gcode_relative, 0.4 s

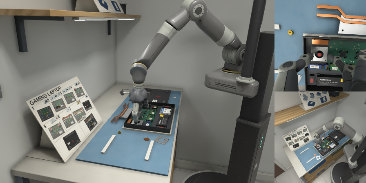R 372 482 62, 0 1 -100, 50 -87 0, 43, tips 0 -34 176, 30 122 160, 0 32 178, -30 125 156. Base. Camera -390 1315 593, 64 -70 -32, -73 -68 2

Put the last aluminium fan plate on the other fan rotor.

G91 G1 X-0.3 Y0.2 Z12.0 A0.0 B0.0 C0.0 S43.4
M100 (index) 0.0 2.3 -1.8
